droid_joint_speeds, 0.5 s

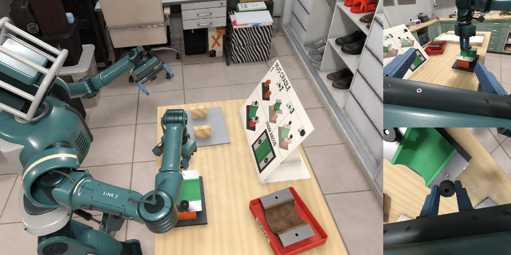R joints 95 49 -86 112 -84 96 -150, 419 -191 139, 0 1 -100, -55 84 1, 29. L joints 39 44 -19 104 124 -64 110, 467 124 265, 11 -99 -7, -94 -8 -33, 110. Torso joints 379. Base. Camera 207 -893 997, 25 68 -69, 91 -41 -6

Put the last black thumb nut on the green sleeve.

[-0.11, 0.01, -0.05, 0.01, -0.12, -0.10, -0.01, 1.00, 0.00, 0.00, 0.00, 0.00, 0.00, 0.00, 0.00, 0.00, 0.000, 0.000, 0.000, 0.000]
